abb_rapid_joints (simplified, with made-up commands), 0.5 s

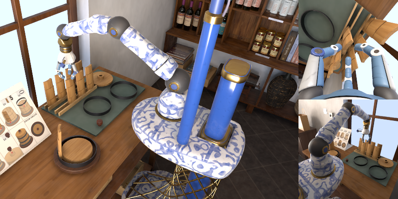R joints -7 54 -7 62 6 64 1, 659 32 200, 0 -1 -100, 100 -2 0, 39, tips 0 -27 147, 24 14 147, -24 14 147. Torso joints 591. Base. Camera -247 978 1049, 32 -73 -61, -88 -47 10
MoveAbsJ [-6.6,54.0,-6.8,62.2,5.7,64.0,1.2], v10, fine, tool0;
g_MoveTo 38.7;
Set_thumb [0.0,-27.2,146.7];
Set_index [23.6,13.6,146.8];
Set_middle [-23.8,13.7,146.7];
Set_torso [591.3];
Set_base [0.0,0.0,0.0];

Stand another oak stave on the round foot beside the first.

MoveAbsJ [-6.5,56.2,-6.4,62.9,6.0,61.4,1.0], v60, fine, tool0;
g_MoveTo 20.4;
Set_thumb [0.0,-17.7,146.6];
Set_index [14.5,8.2,146.8];
Set_middle [-15.0,9.1,146.7];
Set_base [-0.1,0.0,0.0];
